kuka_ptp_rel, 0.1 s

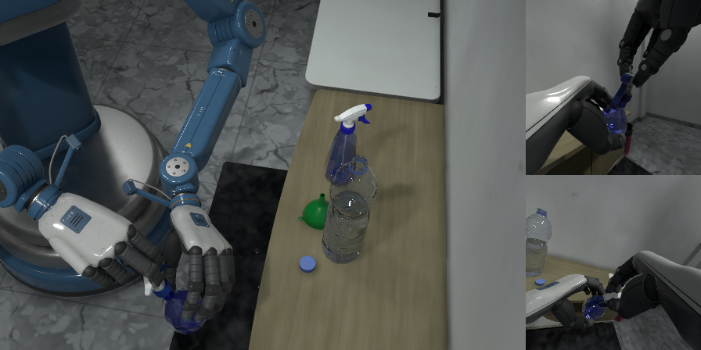R joints 19 27 -35 121 13 -58 36, 698 -34 238, 33 32 -89, 87 25 42, 11, tips 12 51 176, 32 76 174, 10 91 179, -15 61 79, -31 59 72. L joints 19 29 -56 99 -56 -31 128, 740 -6 125, 58 -61 -54, -78 -23 -58, 66, tips 19 -24 176, 30 -109 179, 5 -112 179, -18 -107 173, -39 -106 155. Torso joints 231. Camera 1229 -154 1151, -51 35 -79, 57 82 0

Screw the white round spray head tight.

R: PTP_REL {A1 0.67, A2 1.34, A3 -0.62, A4 -0.30, A5 1.98, A6 1.84, A7 -1.79}
R: GRIP(0.0)
R: SET_thumb({thumb_x -9.1, thumb_y -16.0, thumb_z 5.5})
R: SET_index({index_x 0.5, index_y 2.1, index_z 0.5})
R: SET_middle({middle_x 0.6, middle_y 11.0, middle_z 4.5})
L: GRIP(50.5)
L: SET_thumb({thumb_x 1.4, thumb_y 0.1, thumb_z 0.0})
